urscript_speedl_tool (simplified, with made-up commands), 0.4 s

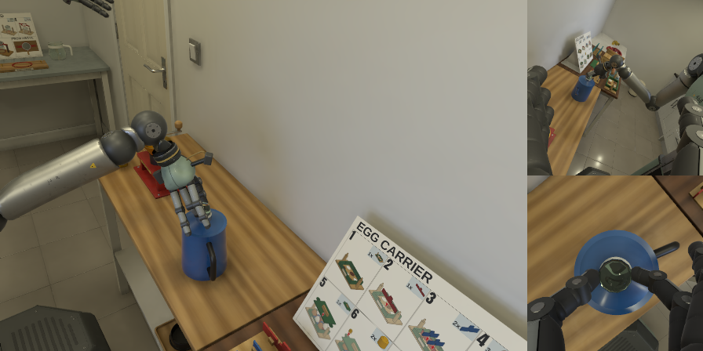R -112 568 734, 48 88 0, 0 -1 -100, 29, tips 0 -24 144, 23 78 145, 0 23 146, -23 89 140. L -530 182 1226, 63 12 -77, -67 -43 -61, 126, tips 0 76 145, 23 -74 147, 0 -74 147, -23 -74 147. Base. Camera 773, 4 54 84, 100 -7 0

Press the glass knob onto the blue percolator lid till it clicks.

right: speedl(in_tool([-0.017, 0.000, 0.031, 0.00, 0.00, 0.00]), a=5)
right: rq_move(227)
right: set_thumb([0.000, 0.000, 0.000])
right: set_index([0.000, 0.000, 0.000])
right: set_middle([0.000, 0.000, 0.000])
right: set_ring([0.000, 0.000, 0.000])
left: speedl(in_tool([-0.001, 0.002, -0.002, 0.00, 0.00, 0.00]), a=5)
left: rq_move(0)
left: set_thumb([0.000, 0.000, 0.000])
left: set_index([0.000, 0.000, 0.000])
left: set_middle([0.000, 0.000, 0.000])
left: set_ring([0.000, 0.000, 0.000])
set_base([0.000, 0.000, 0.000])
